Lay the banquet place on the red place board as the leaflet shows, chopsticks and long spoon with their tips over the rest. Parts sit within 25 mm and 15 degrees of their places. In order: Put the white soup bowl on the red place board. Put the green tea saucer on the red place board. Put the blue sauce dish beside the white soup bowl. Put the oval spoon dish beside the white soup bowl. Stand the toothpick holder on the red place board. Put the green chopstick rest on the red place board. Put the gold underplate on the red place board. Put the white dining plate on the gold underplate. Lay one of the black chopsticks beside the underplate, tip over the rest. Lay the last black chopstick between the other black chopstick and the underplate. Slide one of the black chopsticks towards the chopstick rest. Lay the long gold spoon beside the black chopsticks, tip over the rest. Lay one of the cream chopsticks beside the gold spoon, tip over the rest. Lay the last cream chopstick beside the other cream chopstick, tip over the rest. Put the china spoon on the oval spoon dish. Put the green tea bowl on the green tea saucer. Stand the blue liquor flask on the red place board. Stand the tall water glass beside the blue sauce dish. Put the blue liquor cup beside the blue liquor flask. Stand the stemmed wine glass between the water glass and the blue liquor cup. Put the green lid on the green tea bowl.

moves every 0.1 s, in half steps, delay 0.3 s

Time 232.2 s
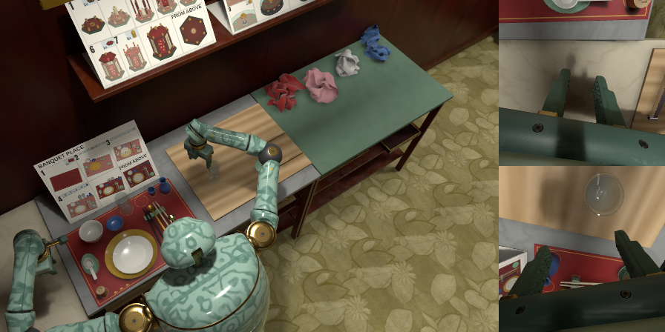C557 R465866486500600500587501451077e536826468 L339862370500600500537500407029e346833303

hold
hold
hold
R500512498
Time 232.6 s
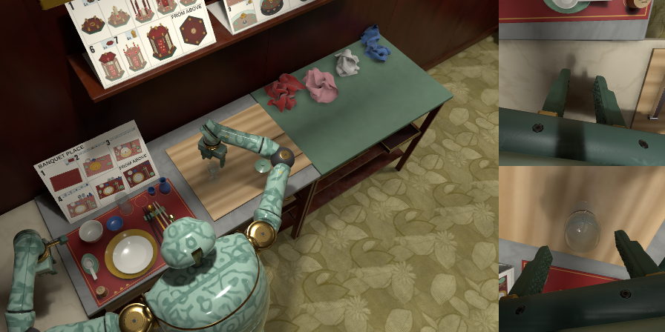C557 R474870489500600500588500453077e541828467 L339862370500600500537500407029e346833303

R500524498500500502500
R500528498
R502526498
R502526498
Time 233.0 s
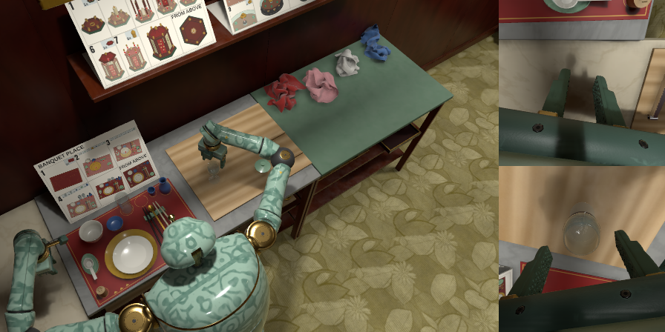C557 R474873489500600500589500453077e542829467 L339862370500600500537500407029e346833303

R500526498
R500526498
R500526500
R500526500
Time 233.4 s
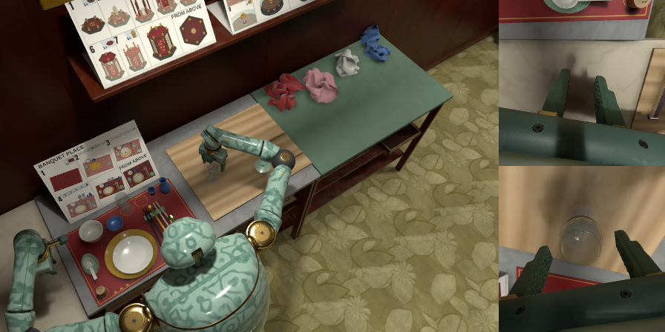C557 R474878489500600500589500454077e542831467 L339862370500600500537500407029e346833303

R500526498
R502522498
R502518500
R500510500
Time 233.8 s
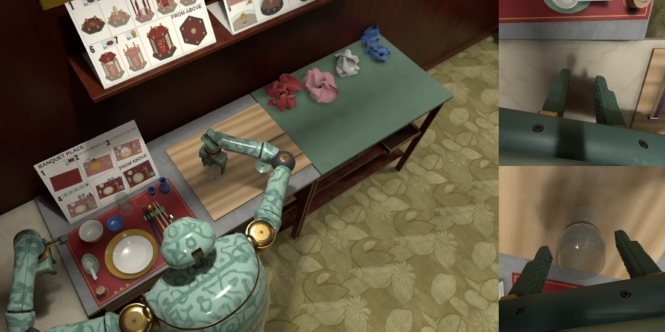C557 R474884489500600500589500454077e543834467 L339862370500600500537500407029e346833303

R500504500
hold
hold
R502498498498500500465
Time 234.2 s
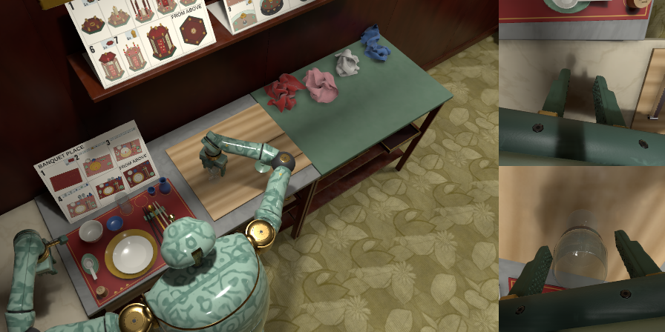C557 R474888489500600500589500454077e543836467 L339862370500600500537500407029e346833303

hold
R500500500
hold
hold
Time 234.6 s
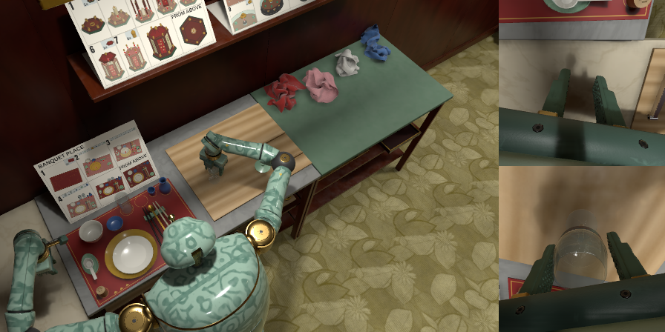C557 R474888489500600499589500454054e543836467 L339862370500600500537500407029e346833303

hold
R490476496
R476450490
R452432479
R432430471
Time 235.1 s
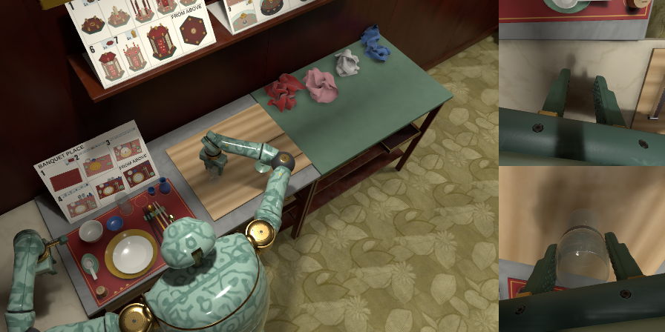C557 R474887489500600499588499453054e543836467 L339862370500600500537500407029e346833303

R419434467
R413442465
R407450463
R403456464502500502500
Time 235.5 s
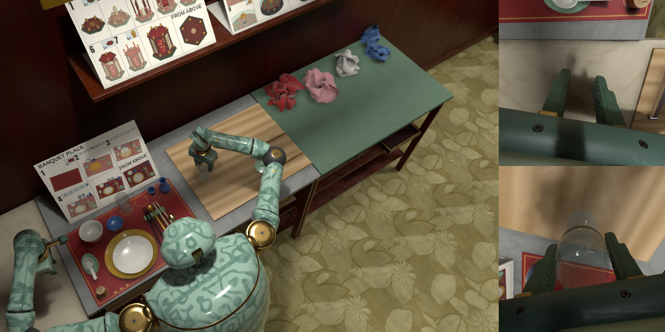C557 R461873484500600499589500453054e534830469 L339862370500600500537500407029e346833303

R401462464e404482488
R401468462
R399478460
R397486460
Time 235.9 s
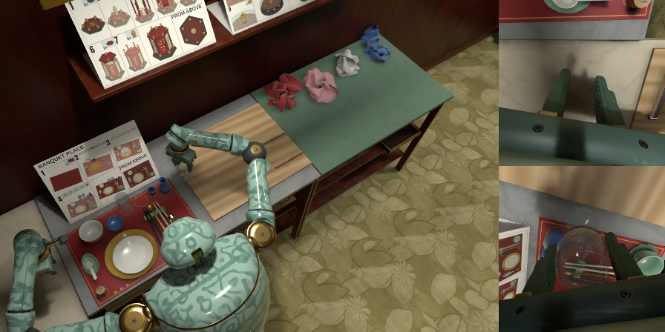C557 R438862476500600500588500453054e509822468 L339862370500600500537500407029e346833303

R397500462
R399516464
R407538465
R415558469
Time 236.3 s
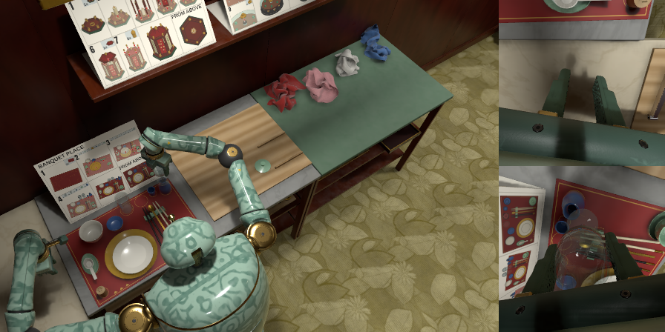C557 R418859468500600500588500453054e492819463 L339862370500600500537500407029e346832303

R436576479
R458586487
R480574494
R494554498
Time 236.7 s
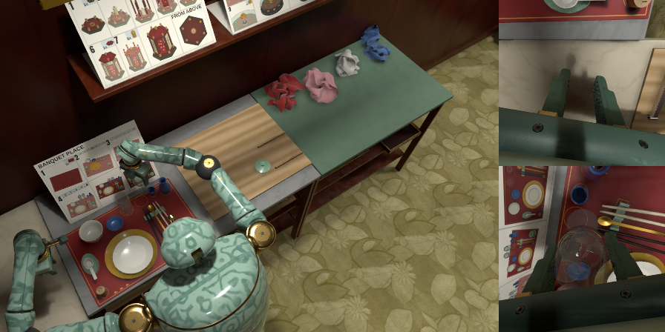C557 R399869461500600500589500453054e472823453 L339862370500600500537500407029e346832303

R500528500
hold
R502500500
Re500508500
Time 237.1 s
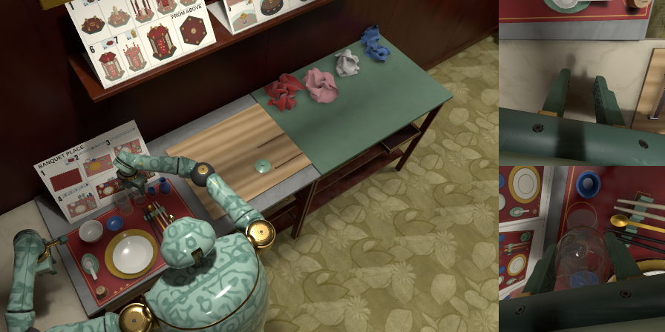C557 R395883460500600501589500454054e467833450 L339862370500600500537500407029e346833303

hold
hold
R500508500
R498516500
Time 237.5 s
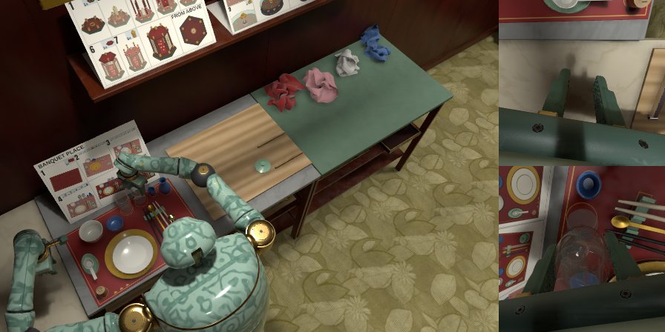C557 R395883460500600501589501453054e467833450 L339862370500600500537500407029e346832303

R500520500
R500516500
R502514500498500500500
R502510498
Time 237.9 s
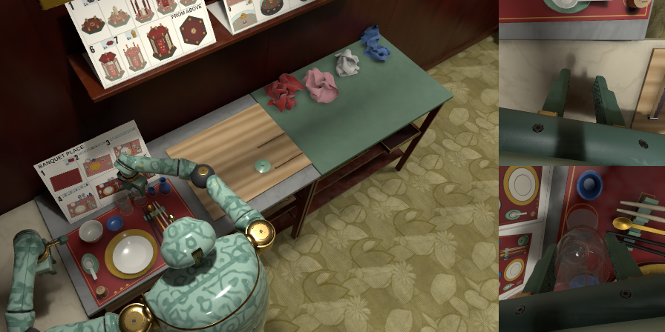C557 R395887460500600501589500454054e466835450 L339862370500600500537500407029e346832303

R502504498500500500500
R500500500500500500519
hold
hold
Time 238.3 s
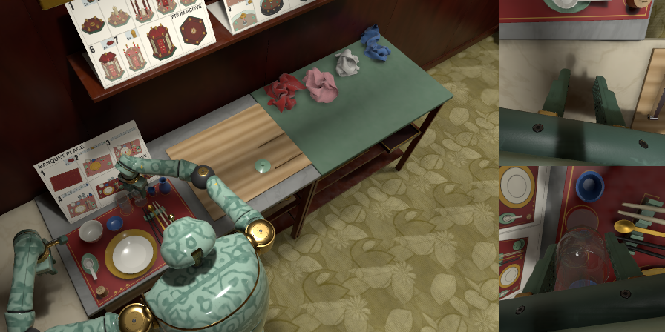C557 R395889460500600500589500454054e467837450 L339862370500600500537500407029e346832303

R502500498
hold
hold
hold
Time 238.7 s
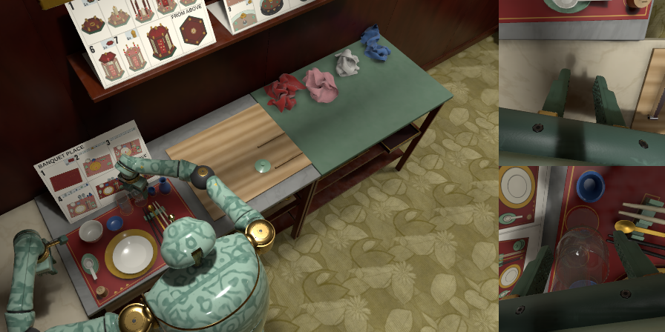C557 R395889460500600500589500454073e466837450 L339862370500600500537500407029e346832303

R500472500
R502444500
R502418498
R506408500502500500500
R528414508
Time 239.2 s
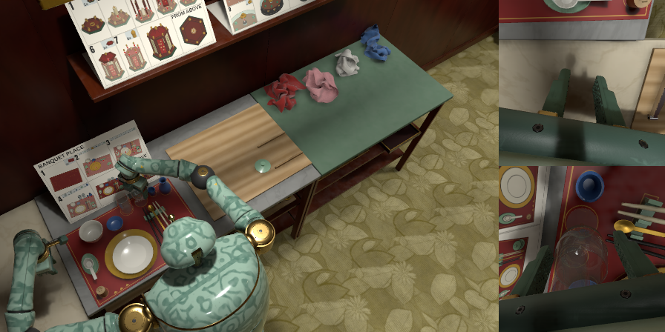C557 R395887461500600500589500454073e466836450 L339862370500600500537500407029e346832303

R554434517500502500472
R580456529498504500500
R595476532498506498500e591496559
R601488534500506498500
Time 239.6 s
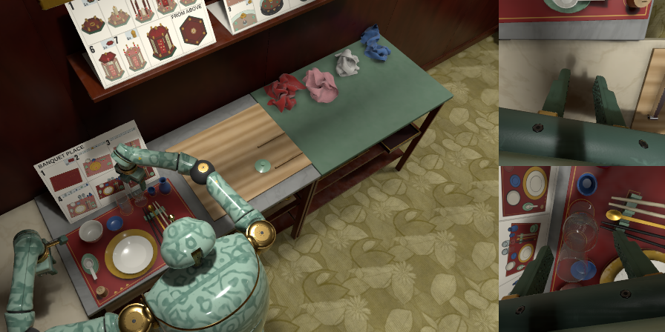C557 R397869461500600501589501454073e468825450 L339862370500600500537500407029e346832303

R603496536500506498500
R605500536500506500500
R605504534498506498500
R603508534498506498500
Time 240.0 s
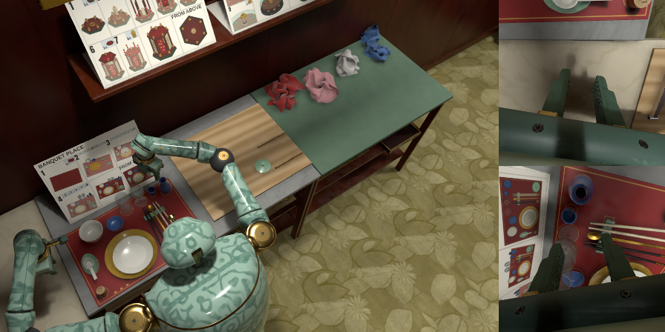C557 R415863467500600500587501450045e487822462 L339862370500600500537500407029e346833303

R603512536500506498500
R603514536500506498500
R603514534500506498500
R603516534500506498500
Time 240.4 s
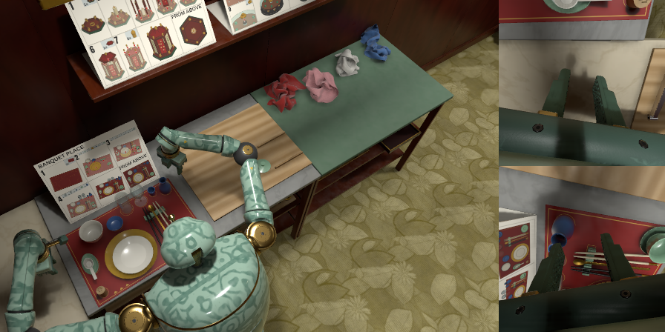C557 R440864476499600500584501446045e514824469 L339862370500600500537500407029e346833303

R601516536500506498500
R601518536500506500500
R603520534500506500500
R601522534500506498500
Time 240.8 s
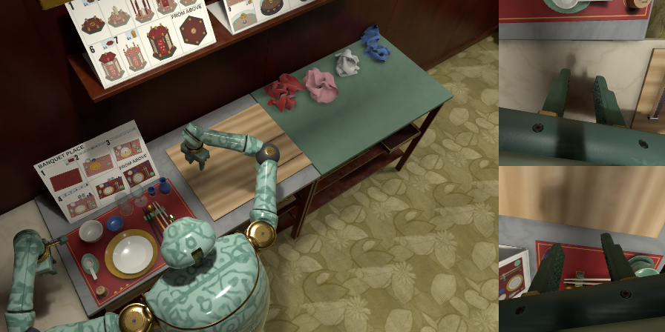C557 R462867483500600501582501443045e534826468 L339862370500600500537500407029e346833303

R599522536500506498500
R599524534
R599524534500506498500
R599526534500506498500
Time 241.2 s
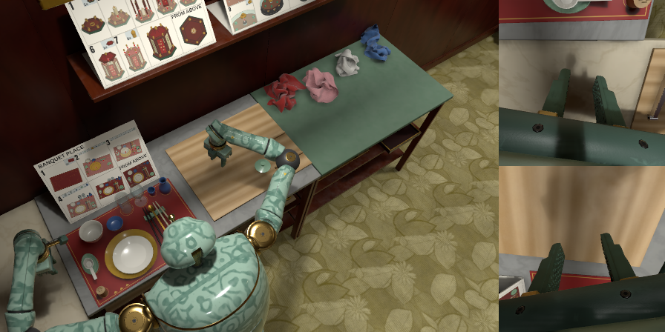C557 R481871490499600501580501439045e548829465 L339862370500600500537500407029e346833303

R597528534500506498500
R597532534500506500500
R593534533502506500500
R589540531
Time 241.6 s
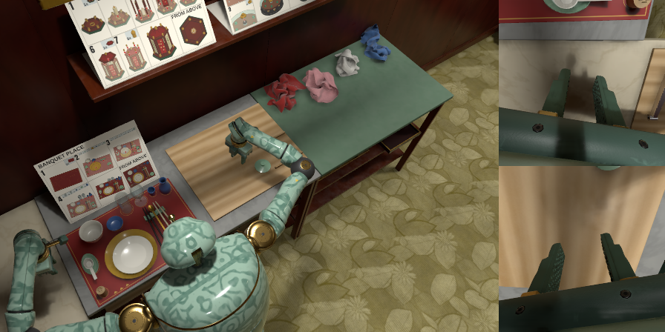C557 R502876498500600500577500436045e562833458 L339862370500600500537500407029e346833303

R576544527500504498500
R550544519
R522538508
R506522502
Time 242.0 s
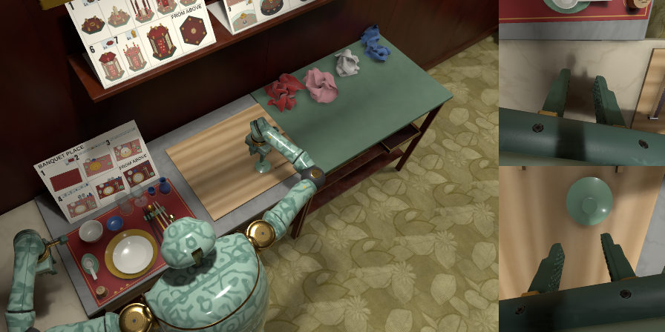C557 R525886505499600500575501433045e572838450 L339862370500600500537500407029e346833303

hold
hold
hold
hold
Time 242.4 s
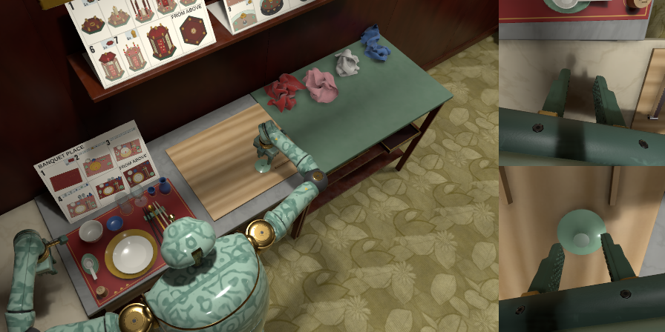C557 R530892507500600500574500433045e573839449 L339862370500600500537500407029e346833303

hold
R498498498
hold
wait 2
R498512498500502500497
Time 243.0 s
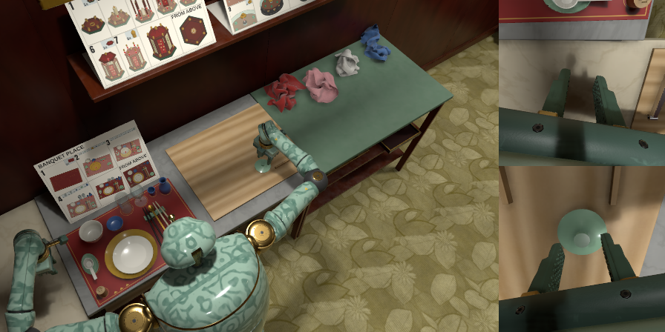C557 R529892507500600500574500433045e573839449 L339862370500600500537500407029e346833303

R496524496
R496528496
R498526498500500502500
R498522498
R500518498
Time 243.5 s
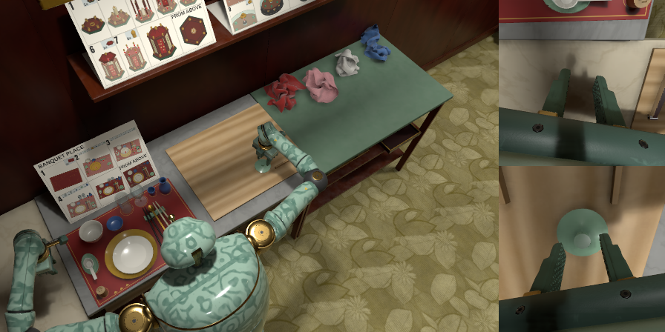C557 R529895507501600500573500432042e573839449 L339862370500600500537500407029e346833303

R500510500
hold
hold
R500498498500500500467
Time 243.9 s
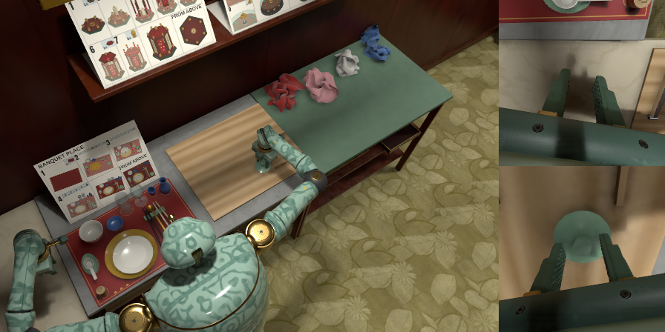C557 R528900506500600500573500432042e573840450 L339862370500600500537500407029e346833303

hold
hold
R502500500
hold
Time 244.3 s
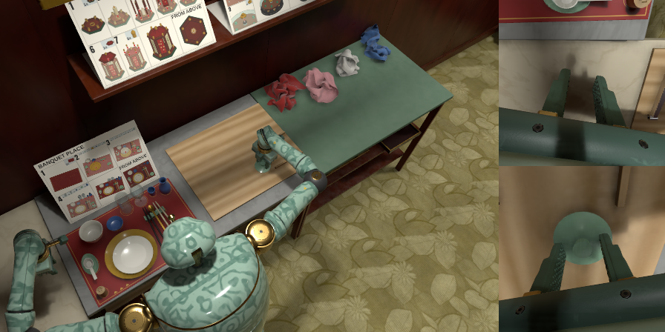C557 R528901506500600500573500432035e573840450 L339862370500600500537500407029e346833303

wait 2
R492476490
R482454476500498500500
R463446457500496500500
R445448439500494500500
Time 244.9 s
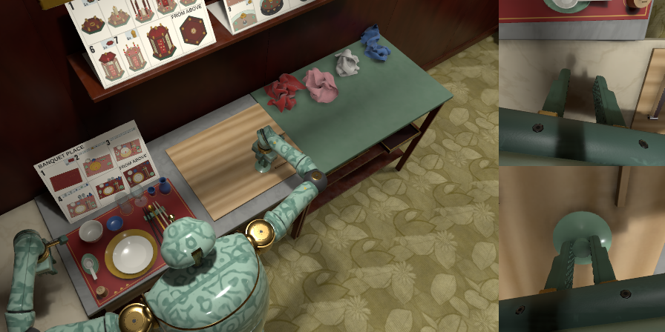C557 R528901506500600500573500432020e573840450 L339862370500600500537500407029e346833303

R435456427500494500500
R431464421498492500500
R429470419498492500500
R429476419498492500500
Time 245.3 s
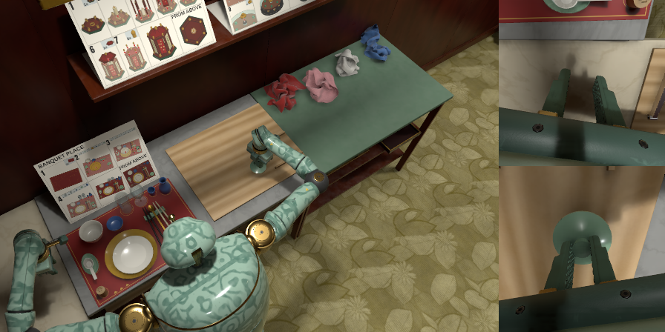C557 R521890498500600501575501434020e574839449 L339862370500600500537500407029e346833303

R427480417498492500500
R429482417498492502500e462484529
R427484417498492502500e453482533
R427488417498492500500e447484537
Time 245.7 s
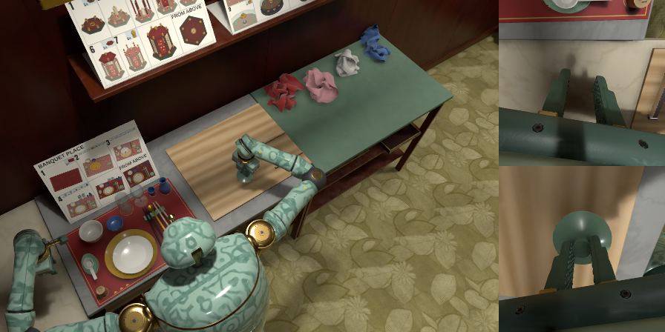C557 R505884482500600501579500438020e571838452 L339862370500600500537500407029e346833303

R427490415498492500500e435484539
R427492415498492502500
R427496417498492502500
R427498417498492500500
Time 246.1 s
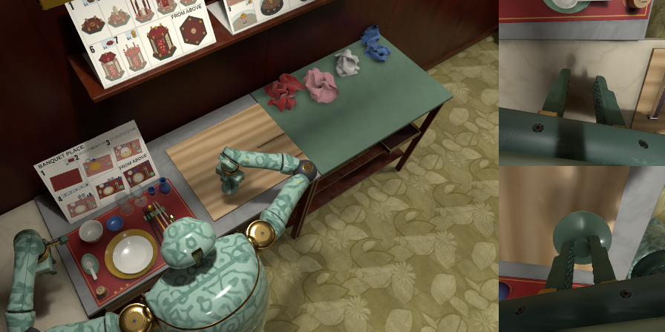C557 R489880464501600501582500443020e561834459 L339862370500600500537500407029e346833303

R427502415496492500500
R427506415498494502500
R431510419498494502500
R435516425498492502500
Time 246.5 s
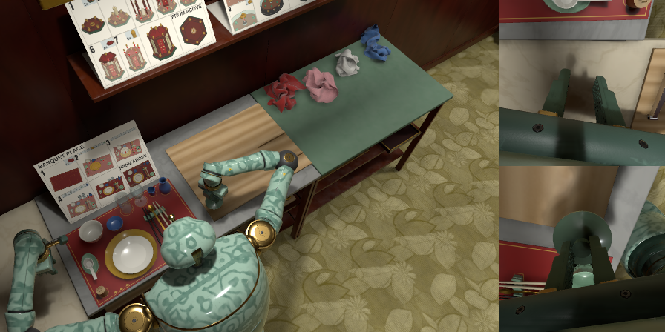C557 R474879447501600501585500448020e542832467 L339862370500600500537500407029e346832303

R449520443
R467520461498496500500
R484512480
hold
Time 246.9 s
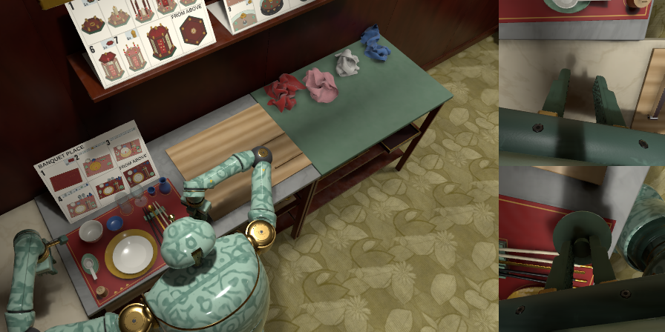C557 R458882431501600501588500452020e518832471 L339862370500600500537500407029e346832303

R500500498
hold
R500500498
R498508496
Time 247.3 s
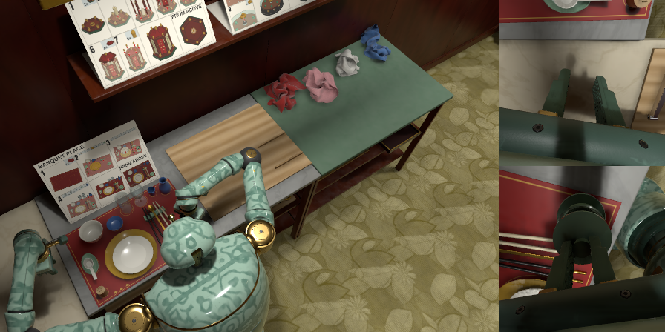C557 R454884426501600500589500454020e510834470 L339862370500600500537500407029e346832303

R496518494500500502500
R496520494
R498518496
R498516496
R500514498
